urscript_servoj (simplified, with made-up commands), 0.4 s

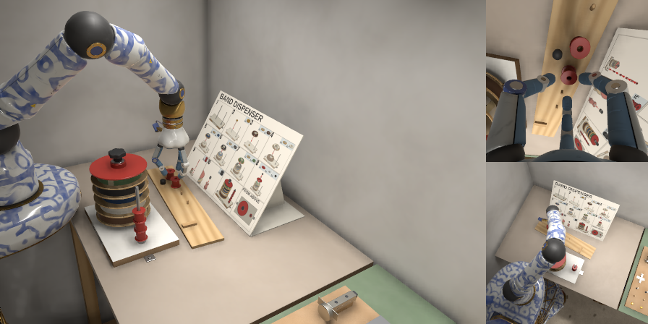R joints 38 44 50 108 -44 50 53, 504 -9 67, -1 -1 -100, 95 -32 -1, 43, tips 0 -29 146, 26 14 146, -26 15 147. Torso joints 582. Base. Camera 64 -1044 676, 49 74 -46, 84 -54 4
servoj([0.6714, 0.7700, 0.8701, 1.8818, -0.7729, 0.8786, 0.9231])
rq_move(177)
set_thumb([0.000, -0.029, 0.146])
set_index([0.026, 0.014, 0.146])
set_middle([-0.026, 0.015, 0.147])
set_torso([0.582])
set_base([0.000, 0.000, 0.0000])

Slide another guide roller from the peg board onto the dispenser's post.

servoj([0.6360, 0.8360, 0.8239, 1.8756, -0.8400, 0.8317, 0.9678])
rq_move(201)
set_thumb([0.000, -0.023, 0.145])
set_index([0.018, 0.010, 0.144])
set_middle([-0.016, 0.010, 0.144])
